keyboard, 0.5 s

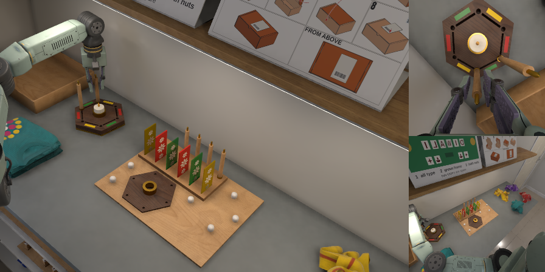R -318 919 1301, 0 100 0, -96 0 -27, 26. Base. Camera 1025, 6 66 75, 100 -9 0

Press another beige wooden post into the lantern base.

> d7 r82 s5 z3
